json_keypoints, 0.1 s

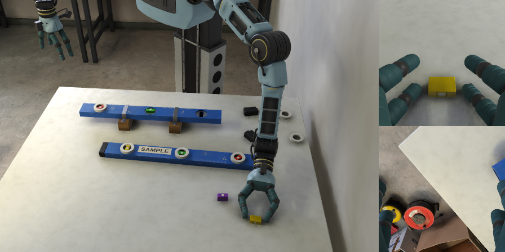R 422 -228 237, 0 0 -100, -6 100 0, 112, tips 19 -66 131, 19 66 131, -19 66 131, -19 -66 131. L 361 678 28, 79 48 -37, 52 -85 0, 46, tips 18 31 131, 19 -31 131, -19 -31 131, -19 31 131. Base. Camera 991 1037 929, -55 -55 -63, -71 71 0
{"right": {"points": [422.1, -228.0, 357.3, 426.7, -294.1, 237.5, 418.3, -162.7, 237.1], "thumb": [18.6, -65.9, 131.2], "index": [18.6, 65.7, 131.2], "middle": [-18.6, 65.7, 131.2], "ring": [-18.6, -65.7, 131.2]}, "left": {"points": [266.1, 620.2, 72.9, 378.1, 650.3, 28.0, 343.8, 706.4, 28.1], "thumb": [18.3, 31.1, 131.1], "index": [18.6, -30.9, 131.4], "middle": [-18.6, -31.4, 131.2], "ring": [-18.6, 31.3, 131.3]}, "base": [0.0, 0.0, 0.000]}

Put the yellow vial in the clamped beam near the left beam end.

{"right": {"points": [422.0, -228.0, 357.3, 426.6, -294.0, 237.5, 418.3, -162.6, 237.2]}, "left": {"points": [266.2, 620.2, 72.9, 376.2, 653.5, 28.0, 345.8, 703.2, 28.0], "thumb": [18.3, 25.1, 131.1], "index": [18.6, -24.9, 131.4], "middle": [-18.6, -25.4, 131.2], "ring": [-18.6, 25.3, 131.3]}}
